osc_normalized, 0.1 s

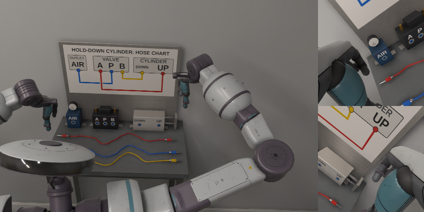R 635 -522 279, 0 0 -100, 100 -6 0, 45, tips 22 10 153, 23 97 144, 8 55 93. L 707 87 165, 0 0 -100, -98 21 0, 44, tips 22 -10 153, 24 -95 140, 8 -54 93. Camera -467 -138 995, 81 -20 -55, -21 -98 5

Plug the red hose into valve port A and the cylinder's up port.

[-0.001, 0.005, -0.076, 0.000, 0.000, -0.012, 0.47, 0.006, 0.026, -0.051, -0.001, -0.016, 0.003, 0.000, 0.000, 0.000, 0.024, -0.006, -0.043, 0.000, 0.000, 0.000, 0.50, 0.013, -0.026, -0.051, 0.007, 0.024, 0.000, 0.000, 0.000, 0.000]
